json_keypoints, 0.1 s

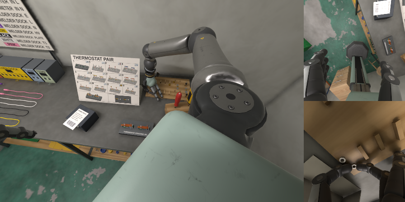R 478 -515 10, -5 12 -99, -100 1 5, 8, tips 0 -14 129, 23 96 135, 0 11 130, -23 96 135. L 398 102 402, 0 0 -100, 0 -100 0, 126, tips 0 76 145, 23 -74 147, 0 -74 147, -23 -74 147. Base. Head -52 52. Camera 101 -61 674, 38 -48 -79, -79 -62 0
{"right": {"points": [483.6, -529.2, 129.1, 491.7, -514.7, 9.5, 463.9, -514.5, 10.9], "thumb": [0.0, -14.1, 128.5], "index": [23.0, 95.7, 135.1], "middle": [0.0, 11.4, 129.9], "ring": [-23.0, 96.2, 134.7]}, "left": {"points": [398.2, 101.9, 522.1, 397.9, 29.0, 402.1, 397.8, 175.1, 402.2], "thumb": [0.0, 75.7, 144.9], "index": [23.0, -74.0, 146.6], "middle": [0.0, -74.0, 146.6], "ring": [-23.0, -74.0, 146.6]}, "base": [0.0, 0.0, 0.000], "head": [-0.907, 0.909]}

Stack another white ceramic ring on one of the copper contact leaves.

{"right": {"points": [483.7, -529.2, 128.8, 487.9, -514.7, 9.3, 467.9, -514.5, 10.3], "thumb": [0.0, -12.2, 127.4], "index": [23.0, 92.3, 137.4], "middle": [0.0, 8.6, 128.2], "ring": [-23.0, 92.1, 138.0]}, "left": {"points": [397.9, 101.8, 522.2, 397.7, 28.8, 402.2, 397.7, 174.9, 402.2]}, "base": [0.2, 0.2, 0.000]}
